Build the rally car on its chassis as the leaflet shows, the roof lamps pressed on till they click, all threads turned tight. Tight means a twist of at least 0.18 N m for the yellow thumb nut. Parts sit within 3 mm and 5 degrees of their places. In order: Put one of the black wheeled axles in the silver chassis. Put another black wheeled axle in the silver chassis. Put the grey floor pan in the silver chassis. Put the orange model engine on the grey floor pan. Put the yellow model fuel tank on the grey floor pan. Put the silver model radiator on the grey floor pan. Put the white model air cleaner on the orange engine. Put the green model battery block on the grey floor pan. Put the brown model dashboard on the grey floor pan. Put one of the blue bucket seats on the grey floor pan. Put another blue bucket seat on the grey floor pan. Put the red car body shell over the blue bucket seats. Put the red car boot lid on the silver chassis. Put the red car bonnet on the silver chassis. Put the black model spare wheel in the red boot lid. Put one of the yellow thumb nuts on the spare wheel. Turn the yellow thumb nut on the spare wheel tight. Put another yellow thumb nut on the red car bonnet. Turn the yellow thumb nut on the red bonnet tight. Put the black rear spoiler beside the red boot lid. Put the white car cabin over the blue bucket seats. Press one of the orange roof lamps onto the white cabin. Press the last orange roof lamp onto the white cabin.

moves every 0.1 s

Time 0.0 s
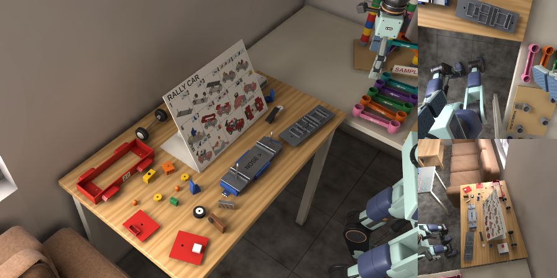C546 R626696515501600500529500596138e672596447

hold
B504501500
B513503500
B525506500
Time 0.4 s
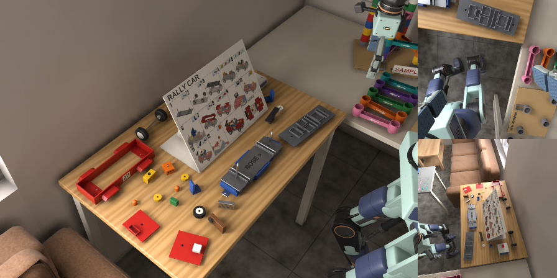C546 R624696515500600500529500596138e670596447

B537509499
B547511499
B555513499
B559514500
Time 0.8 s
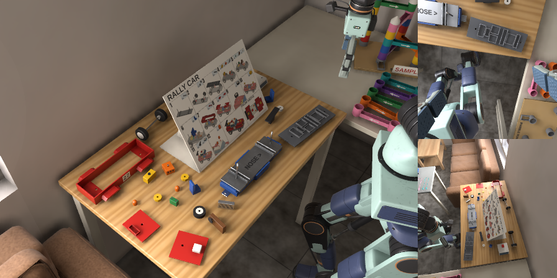C546 R600696517501600500529500596138e650596449

B560515500
B561515499
B557513499
B550512499
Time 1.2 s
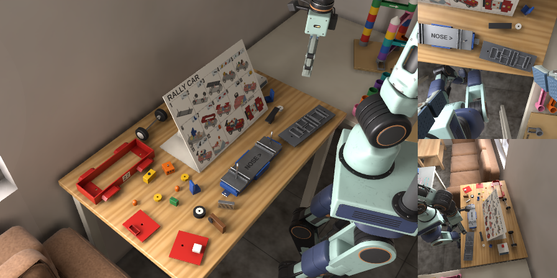C546 R574696518501600500529500596138e623596450

B542510500
B531507500
B519504500
hold
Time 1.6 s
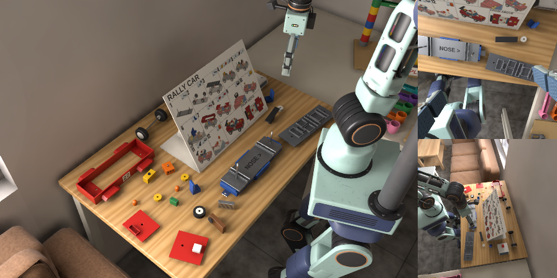C546 R561696519501600499529500596138e608596451

hold
hold
hold
hold
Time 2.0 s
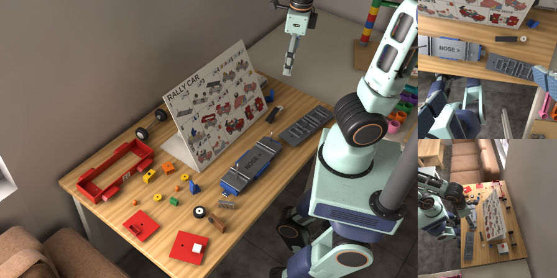C546 R562696519501600500529500596138e608596451

hold
R500499501500500500497
R497494504500498500500
R493489507500496500484
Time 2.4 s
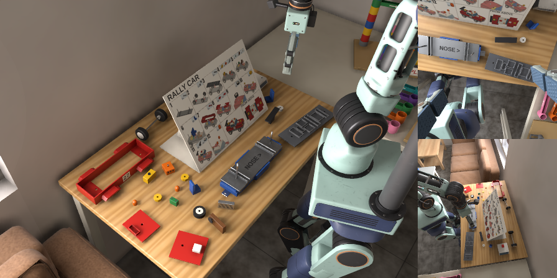C546 R562694520501600499527500596134e607596451

R489492511500495500500
R487499514499493500500
R486501515500493500500e427497486
R485500516501493500500e419504485
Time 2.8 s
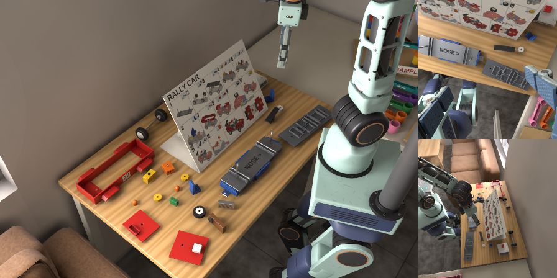C546 R556693526501600499518501598120e587594449

R485502519501491500482e430511497
R477507529500487500500e436517514
R468510538500483500470e443522527
R464513542500480500500e454525535
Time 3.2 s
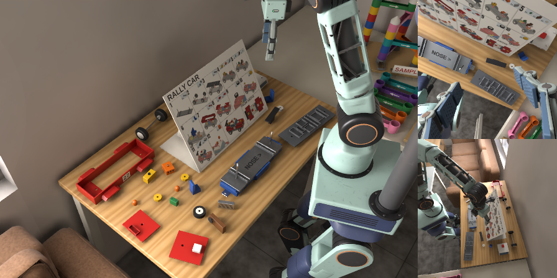C546 R545696540501600499496501600084e558601454

R463513544501479501476e463527538
R462513544501479501500
R462512543501479501484
R461512544501479501500
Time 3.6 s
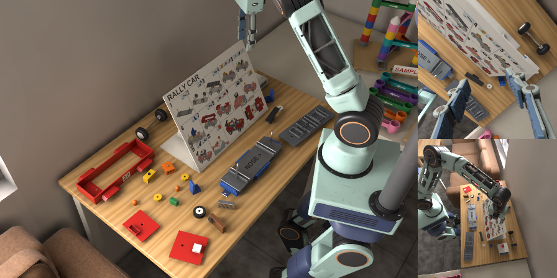C546 R529702559501600498465502594063e544615473

R461511545501478501500
R462511544501479501500
R462512544502479501500
R466516540502481502500
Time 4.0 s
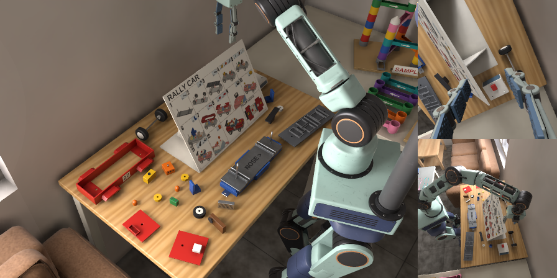C546 R513708579502600499437502578063e539633494

R470520535501484502500
R477524527501488501500
R485528517502492501500
R491531508502496501500
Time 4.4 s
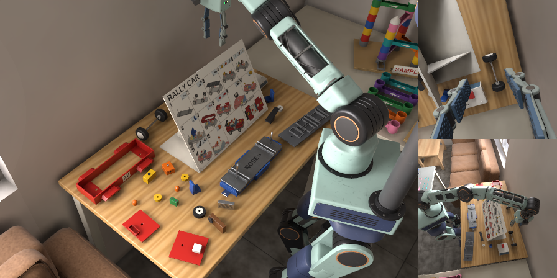C546 R505720589501600499425502566063e541653509

R496532503
R498534502e491507496
R499535500e490508496
R499535500e493509498
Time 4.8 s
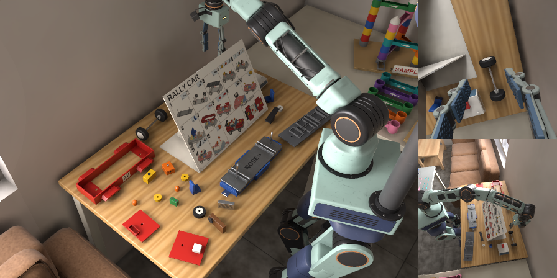C546 R504734589501600499425501566063e538658509

R500535500e494510500
R500535500e495512502
R500535500e495514501
R500534500
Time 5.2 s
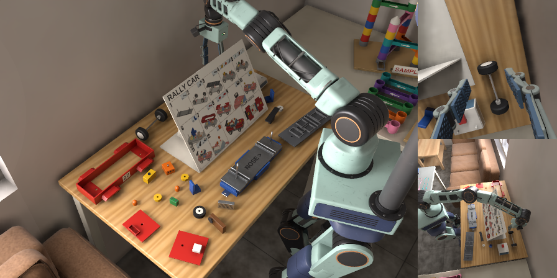C546 R505751589501600500425501566063e536664509

R500533500
R500529500
R500521500
R500511500
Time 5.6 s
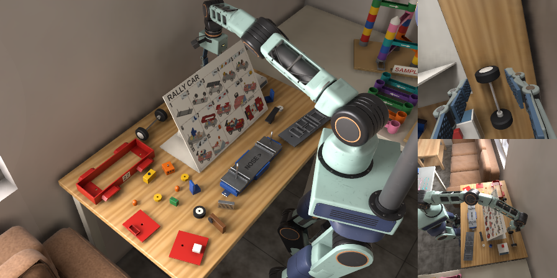C546 R505763589501600500425501566063e535670510

R500504500
hold
hold
R500501500
R501508501500499500500
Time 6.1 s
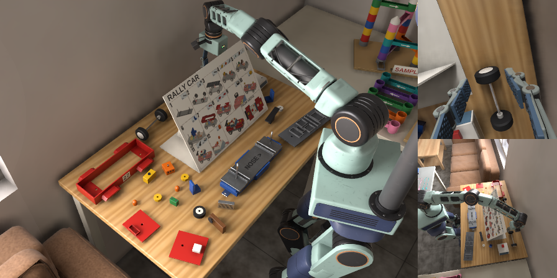C546 R505763589501600500425501566063e535670510

R502516502500498500500
R502523502
R501524501
R501519501
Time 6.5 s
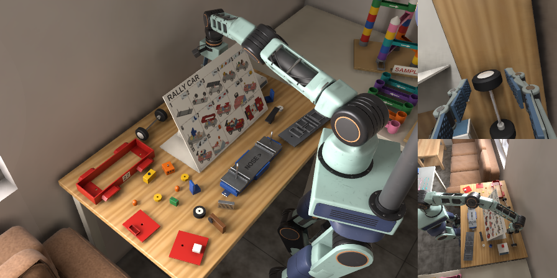C546 R505773590501600500424501565063e536676512

R501512501
R500505500
hold
R499500500
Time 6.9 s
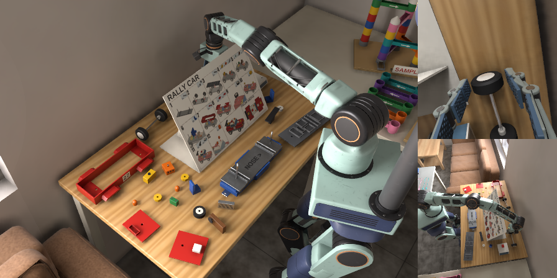C546 R505775590501600500424501565063e537678512

hold
R500500500500499500481
hold
R500500500500500500500
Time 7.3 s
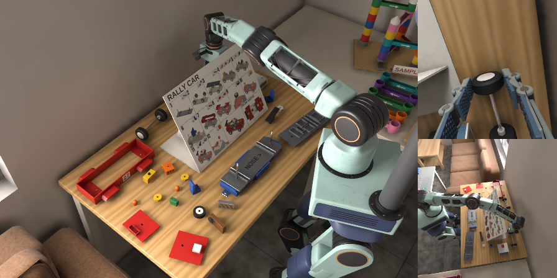C546 R505775590501600500423501564050e537678512

hold
hold
hold
R500500500500500500491
hold
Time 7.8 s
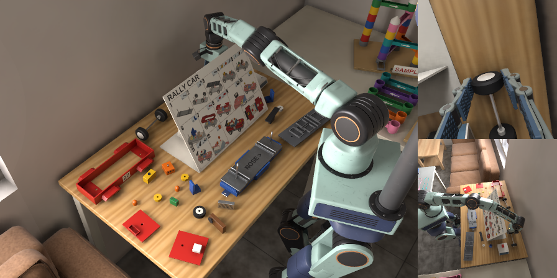C546 R505775590501600500423501564050e537678512

hold
hold
hold
R500490500
R501480499
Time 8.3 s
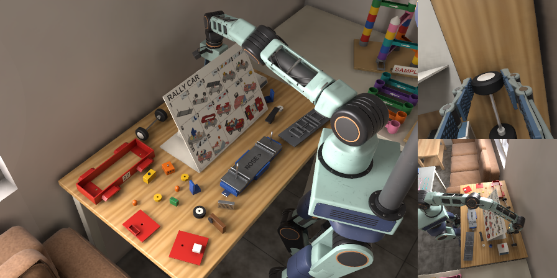C546 R505773590501600500423501564050e536677512

R501468497500501500500
R502461495500503500500
R503451494500504499500e495466487
R503444493500504499500e496465485
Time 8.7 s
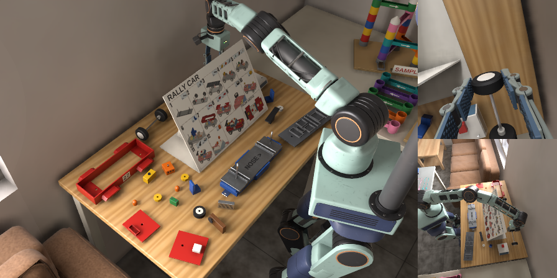C546 R506754588501600500426500568049e535664508

R503440491500505500500e499462485
R504439490499505500500e503464486
R505441490499505499500e505469488
R505440490499506499500e506472487
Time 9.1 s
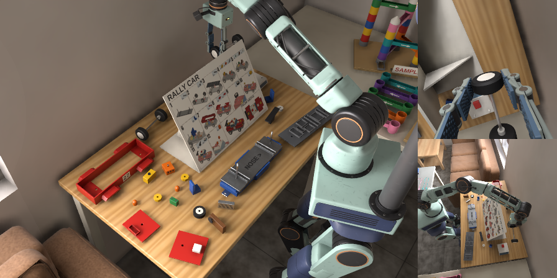C546 R508728584501600500432500573049e535648501

R506440488500507499500
R507441485500508500500
R509445478499512500500
R513454471499516499500
